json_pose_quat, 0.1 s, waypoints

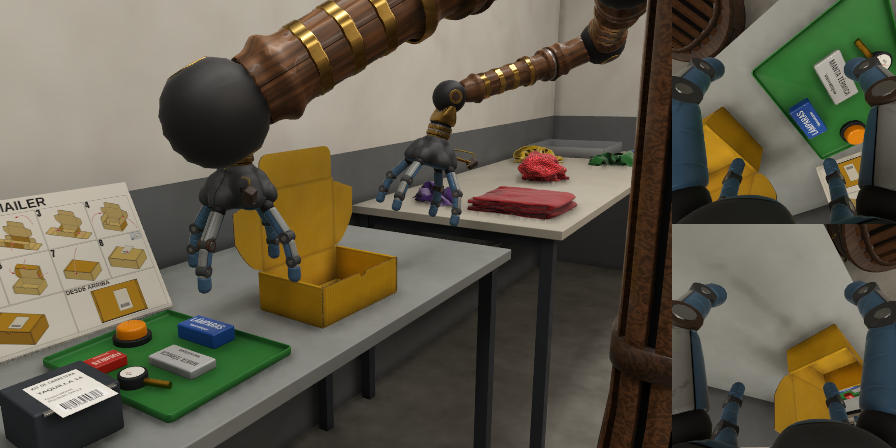R 543 -302 944, 17 26 -95, -5 97 26, 187, tips 0 -101 179, 105 0 179, 0 105 179, -105 0 179. L 560 289 944, 0 0 -100, -18 98 0, 190, tips 0 105 179, 104 0 179, 0 -105 179, -105 0 179. Base. Camera -190 1010 1255, 58 -78 -23, -80 -60 -2
{"right": {"position": [0.543, -0.302, 0.944], "rotation": [0.087, -0.012, 0.987, 0.131], "gripper": 0.187, "thumb": [0.000, -0.101, 0.179], "index": [0.105, 0.000, 0.179], "middle": [0.000, 0.105, 0.179], "ring": [-0.105, 0.000, 0.179]}, "left": {"position": [0.560, 0.289, 0.944], "rotation": [0.001, -0.093, 0.996, 0.001], "gripper": 0.190, "thumb": [0.000, 0.105, 0.179], "index": [0.104, 0.000, 0.179], "middle": [0.000, -0.105, 0.179], "ring": [-0.105, 0.000, 0.179]}, "base": [0.000, 0.000, 0.000]}

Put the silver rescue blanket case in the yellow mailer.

{"right": {"position": [0.543, -0.301, 0.943], "rotation": [0.086, -0.012, 0.988, 0.128], "gripper": 0.164, "thumb": [0.000, -0.093, 0.179], "index": [0.090, 0.000, 0.179], "middle": [0.000, 0.089, 0.179], "ring": [-0.090, 0.000, 0.179]}, "left": {"position": [0.585, 0.357, 0.914], "rotation": [-0.001, -0.271, 0.963, 0.000], "gripper": 0.165, "thumb": [0.000, 0.093, 0.179], "index": [0.089, 0.000, 0.179], "middle": [0.000, -0.089, 0.179], "ring": [-0.090, 0.000, 0.179]}}
